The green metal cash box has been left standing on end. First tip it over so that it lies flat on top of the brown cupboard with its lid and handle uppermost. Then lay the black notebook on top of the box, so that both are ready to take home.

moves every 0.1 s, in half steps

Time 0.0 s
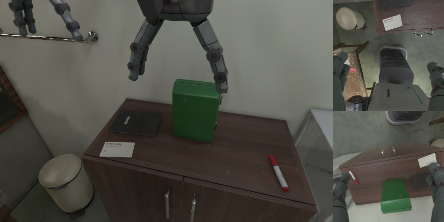C537 R507537322500600500407500537126t500425646i512574647m488574647e541507238 L440528360500600500593500463126t500575645i512426647m488426647e355505340

R497498499 L497498499
R506502506504494501500t500505500i500495500m500495500
R520510520510484503500
R537522538517470507500i500496500m500496500
R554532555525456510500t500504501i500497501m500497501
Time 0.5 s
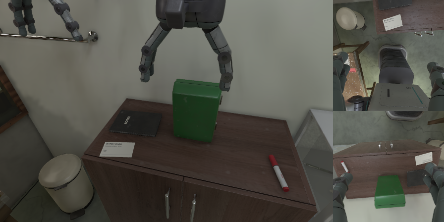C537 R513540328496600509403494522121t500430646i512568647m488568647e544510238 L439528360500600500593500463126t500575645i512426647m488426647e355505340

R564538564529448511500t500514503i500490502m500490502
R566538565531448510500t500503501i500498501m500498501
R564538564531450510500t500508501i500493501m500493501e547564513
R564538564531448510500t500493497i500505498m500505498
R562538567532448512500t500493498
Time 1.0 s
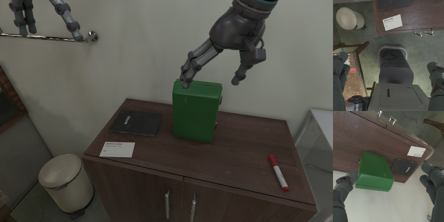C537 R529550344479594527404485477107t500438647i512562648m488562648e557526240 L440528360500600500593500463126t500575645i512426647m488426647e355506340

R562536567532448512500
R562538567531448510500
R565540568533448509500
R564540570533448509500
R561540569533448509500
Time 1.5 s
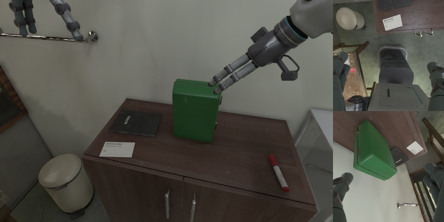C537 R547562365452580536431491428120t500430646i512568647m488568647e562537250 L440528360500600500593500463126t500575645i512426647m488426647e355505340

R555542569531448510500e497548592
R546546568531448510500e488552608
R531546561529454509500e479556612
R512544551526460508500e471550602
R499536539521468505500e469544584
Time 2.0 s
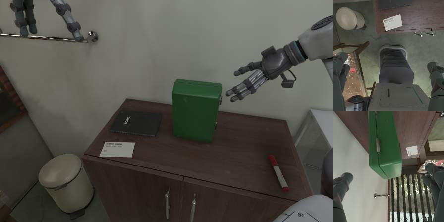C537 R556574381431566529467507406120t500430646i512568647m488568647e559550275 L440528361500600500593500463126t500575645i512426647m488426647e354506340

R492524524516478503500
R491516510507488502500
R495502504 L497496497
R496498499
hold
hold
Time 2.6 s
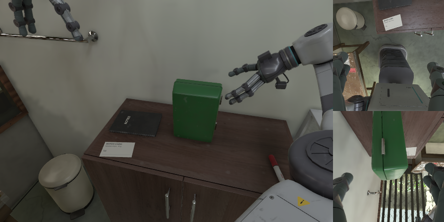C537 R556577384428564527474511404120t500430646i512568647m488568647e555554283 L440528360500600500593500463126t500575645i512426647m488426647e354505340

hold
hold
R494494494
hold
R494494496
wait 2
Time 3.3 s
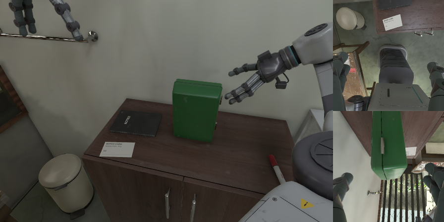C537 R555577383428564527474511404120t500430646i512568647m488568647e556554282 L440528360500600500593500463126t500575645i512426647m488426647e354505340

R484506502t500502500i500499500m500499500
R470514506502500499500t500506500i500495500m500495500
R463522509m500495500
R459526511i500495500m500495500
R458530513t500502500i500496500m500496500
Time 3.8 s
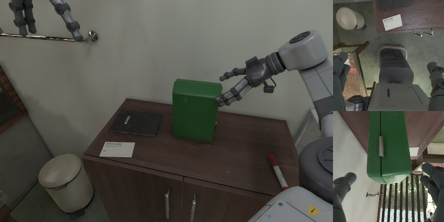C537 R549582386428564527474512404109t500436646i512562647m488562647e557554280 L440528360500600500593500463126t500575645i512426647m488426647e354505340

R458530513t500502500m500497500
R467524508t500502500i500498500
R478514504t500501500i500498500m500498500
R488504502t500510501i500491501m500491501
Rt500501500i500498500m500498500
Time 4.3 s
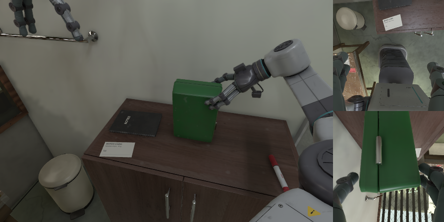C537 R542588388428564527474512404100t500440646i512557647m488557647e557555280 L440528360500600500593500463126t500575645i512426647m488426647e354505340

Ri500502500m500502500
R497496497t500497499
Rt500501500i500497500m500497500
Rt500507500i500490500m500490500
Rt500513500i500489500m500489500
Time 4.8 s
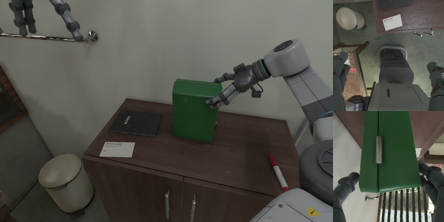C537 R542588388428564527474512404091t500444646i512552647m488552647e557555280 L440528360500600500593500463126t500575645i512426647m488426647e354505340

Ri500489500m500489500
Ri500489500m500489500
Rt500499500i500500499m500500499
Rt500506500i500492500m500493500
Rt500521499i500483499m500484499
Rt500531495i500474497m500474497
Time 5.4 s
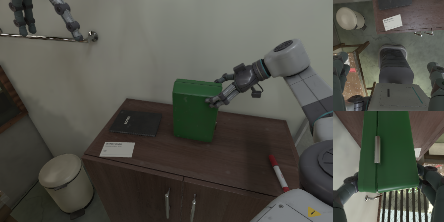C537 R542588388428564527474512404079t500451646i512547647m488547647e557555280 L440528360500600500593500463126t500575645i512426647m488426647e354505340

hold
Rt500534493i500470495m500470495
hold
R497496497
R496496489504500499500
R492496479510500498500e513492472
R489496464518500496500e524486444
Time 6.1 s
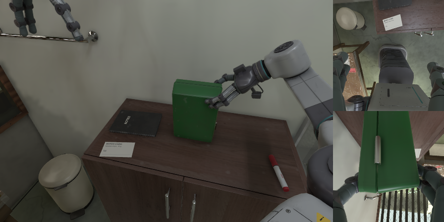C537 R542588387428564529474514404076t500453646i512546647m488546647e559554277 L440528360500600500593500463126t500575645i512426647m488426647e354505340

R486498450523500494500e530484423
R482504434531500491500e536496400
R480508427535500490500e534516390
R479514425537500491500e530532389
R482520426537500491500
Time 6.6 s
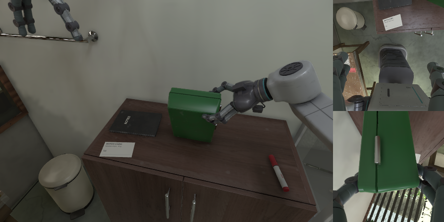C537 R537589371433558547476543413076t500453645i512546646m488546647e568555248 L440527360500600500593500463126t500575645i512426647m488426647e354505340

R482526428537500491500
R483530430536500489500
R484534433536500489500
R483540436537500491500
R484544440537500491500
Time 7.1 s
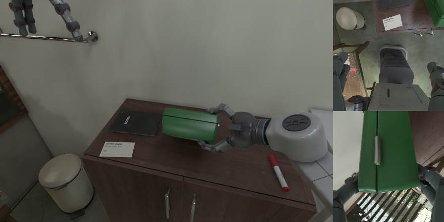C537 R532597354438545564482571432076t500453645i512546646m488546646e568569221 L440528360500600500593500463126t500575645i512426647m488426647e355505340

R485548442537500491500
R487550447537500491500
R487554452537500491500e470544436
R487558454537502491500
R487560458537502491500
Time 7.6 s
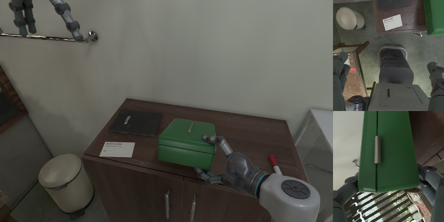C537 R529610341441528575489590457076t500453645i512546646m488546646e561581201 L440528360500600500593500463126t500575645i512426647m488426647e355505340

R490564461537500491500
R490564467537500491500
R493556475531500493500
R492550479527500492500
R493538486521500494500
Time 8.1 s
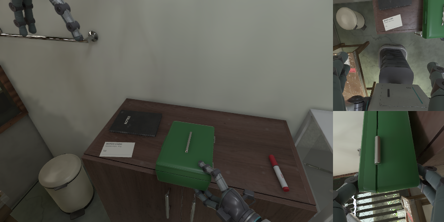C537 R527628333442507581498599490076t500453645i512546647m488546646e553596194 L440528360500600500593500463126t500575645i512426647m488426647e355505340

R494528489516500496500
R495518493512500498500e493522505
R496510495508500499500
R497504497
hold
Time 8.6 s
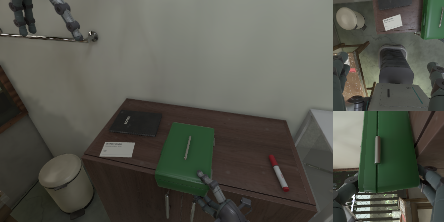C537 R527633331443500582500600500076t500453645i512546646m488546646e550602194 L440528360500600500593500463126t500575645i512426647m488426647e354505340

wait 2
R497494499
hold
R499492498
hold
R497492499500500500500
R497494499
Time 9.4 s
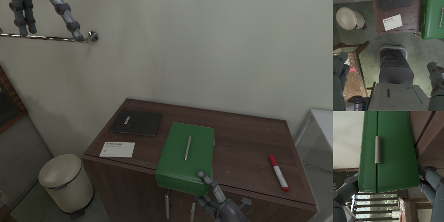C537 R527633331442500582500600500076t500453645i512546646m488546646e550602194 L440528360500600500593500463126t500575645i512426647m488426647e355505340

hold
Rt500525496i500477497m500477497
Rt500509500i500492500m500492500
Rt500499500i500501500m500501500
Rt500498500
Rt500497500i500501500m500500501
Rt500497500m500500501
Rt500494500i500503500m500503500
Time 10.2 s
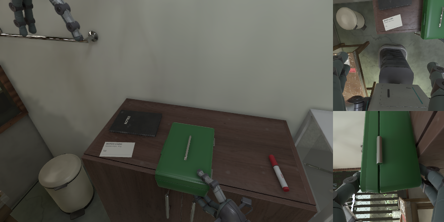C537 R527633331443500582500600501083t500450645i512550646m488551647e550602194 L440528360500600500593500463126t500575645i512426647m488426647e355505340

Rt500490500i500510500m500510500
Rt500486500i500517500m500517499
Rt500485500i500515500m500515500
Rt500491500
Rt500495500i500503500m500503500
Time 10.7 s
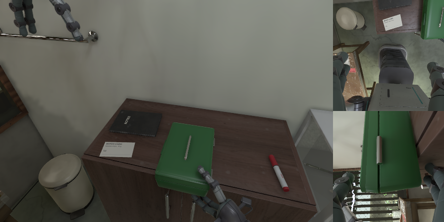C537 R527633331443500582500600500118t500433646i512568647m488568647e550602194 L440528360500600500593500463126t500575645i512426647m488426647e355505340

hold
hold
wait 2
R497498499
R497500499
R497500499
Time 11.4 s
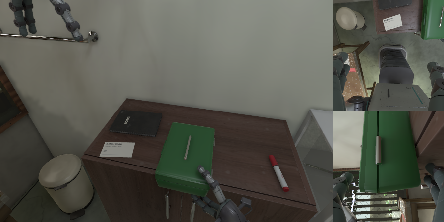C537 R527633331443500582500600500120t500431646i512569647m488568647e550602194 L440528360500600500593500463126t500575645i512426647m488426647e355505340

R499500498
R497500497
R490500491
R479498482
R465496468
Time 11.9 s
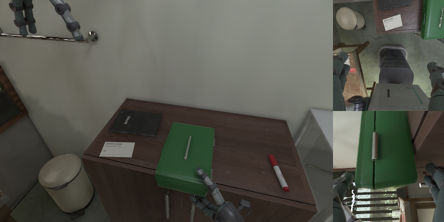C537 R525634330443500582500600500120t500431646i512569647m488568647e549603192 L440528360500600500593500463126t500575645i512426647m488426647e355505340

R453492458
R446482456
R444466463
R453444481e489478476
R467432502e506476494
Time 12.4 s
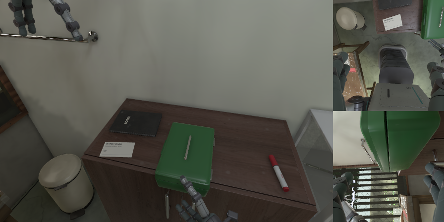C537 R513628321443500582500600500120t500431646i512569647m488568647e541600182 L440528360500600500593500463126t500575645i512426647m488426647e355505340

R482442519
R494464530
R505482538
R510492545
R516496556i500498501
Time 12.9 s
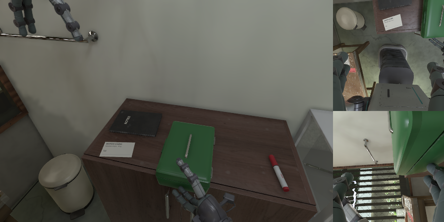C537 R512620329442500582500600500122t500431646i512571646m488568647e547599188 L440527360500600500593500463126t500575645i512426647m488426647e355505340

R516498562i500496501
R518498566e538510565
R517498564i500493502
R516498562i500493502
R516496560i500493502
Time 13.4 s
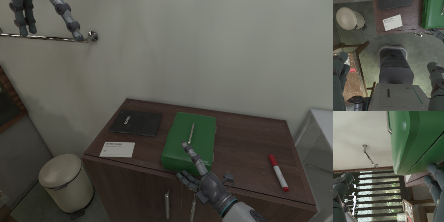C537 R516620344442501582499600499122t500431646i512571645m488568647e556601203 L440528360500600500593500463126t500575645i512426647m488426647e355506341

R512494551i500492502
R510494539
R506496521i500491503
hold
Ri500490503
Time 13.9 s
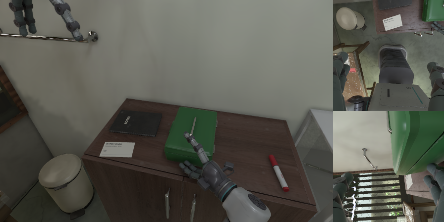C537 R518620352442501582499600499121t500431646i512570646m488568647e559603211 L440528360500600500593500463126t500575645i512426647m488426647e355505340

Ri500490503
hold
R498494501i500490503
hold
hold
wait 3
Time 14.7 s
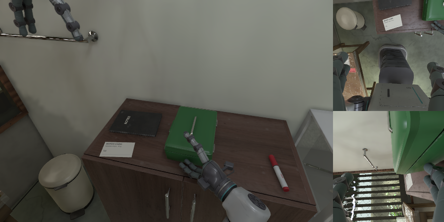C537 R518620353443500582500600500119t500431646i512566647m488568647e558603211 L440528360500600500593500463126t500575645i512426647m488426647e355505340

Re490524502
Ri500495501e478544499
Re470554500
Ri500497501e468556501
R497496499i500498500e467556503
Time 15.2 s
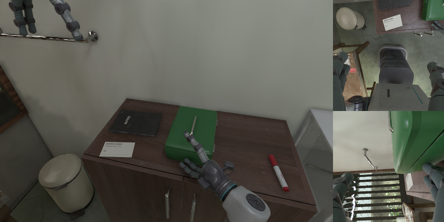C537 R518620353443500582500600500118t500431646i512564648m488568647e553612210 L440527360500600500593500463126t500575645i512426647m488426647e355505340

Ri500499500e464558507
Ri500501500e460556508
R497496499i500502500e457558511
Ri500502499e454560514
R497494497t500497500i500505499m500502500e456552514
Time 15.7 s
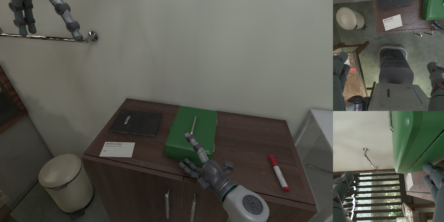C537 R518620353443500582500600500118t500431646i512565648m488568647e543627211 L440528360500600500593500463126t500575645i512426647m488426647e355506340

R492476490497500499500t500494500i500509499m500506500e481520500
R486456484490502497500m500505500e517476489
R478434493476508494500e564428494
R469416507465512491500e601380514
R468424518468514493500e603366533
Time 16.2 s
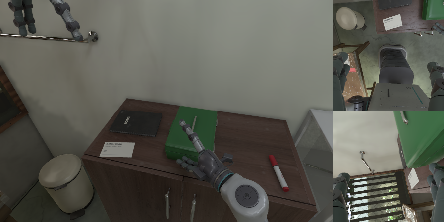C537 R514608352447515584504599485126t500425646i512574647m488574647e551616211 L440528360500600500593500463126t500575645i512426647m488426647e355505340

R473456520475510494500e576388539
R478476521480508497500e554408542
R481478518482508496500e537428542
R482480515482508496500e525452544
R483480517480508497500e517480551
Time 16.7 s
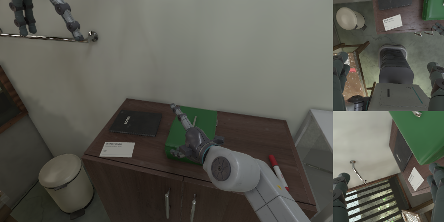C537 R509601358456533583506594466126t500425646i512574647m488574647e565592221 L440527360500600500593500463126t500575645i512426647m488426647e355505340

R477486525477508496500e508516574
R468492539470510494500e500542606
R461494550468512493500e492546631
R455496559463514492500
R443502572455518489500
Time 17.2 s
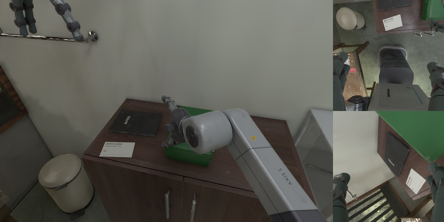C537 R501601369466556575506581442126t500425646i512574647m488574647e565599248 L440528360500600500593500463126t500575645i512426647m488426647e355506340

R433508584448520487500
R430512589446522486500
R429514592446522486500
R432516588448520487500
R431522587448520487500
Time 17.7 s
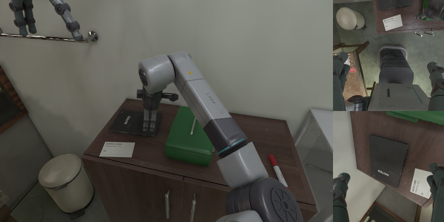C537 R484606392485588544499545410126t500425646i512574647m488574647e544592297 L440528360500600500593500463126t500575645i512426647m488426647e355505340

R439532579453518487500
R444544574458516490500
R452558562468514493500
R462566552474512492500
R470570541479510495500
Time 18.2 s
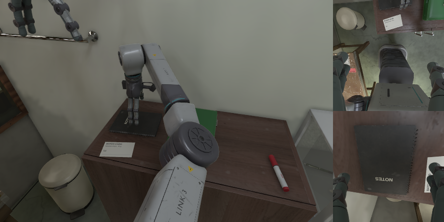C537 R471619410498599510488510401126t500425646i512574647m488574647e511580319 L439528360500600500593500463126t500575645i512426647m488426647e354505340

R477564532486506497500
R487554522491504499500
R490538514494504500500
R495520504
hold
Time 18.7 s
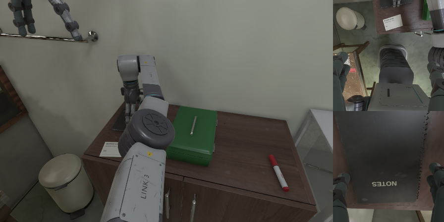C537 R467631416500600500484500401126t500425646i512574647m488574647e491575324 L439528360500600500593500463126t500575645i512426647m488426647e354505340

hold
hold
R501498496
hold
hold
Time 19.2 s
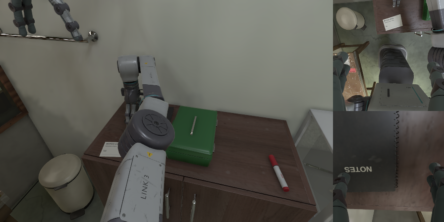C537 R467632416500600501484501401126t500425646i512574647m488574647e491576324 L439528360500600500593500463126t500575645i512426647m488426647e354505340

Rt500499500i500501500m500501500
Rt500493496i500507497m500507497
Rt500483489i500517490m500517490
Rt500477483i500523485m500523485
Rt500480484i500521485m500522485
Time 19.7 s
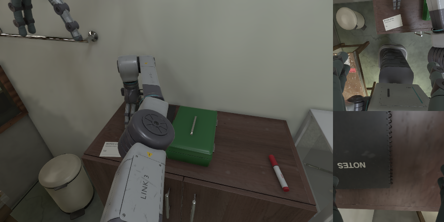C537 R467632416500600501484501401126t500410636i512589639m488588639e491576324 L439528360500600500593500463126t500575645i512426647m488426647e354505340

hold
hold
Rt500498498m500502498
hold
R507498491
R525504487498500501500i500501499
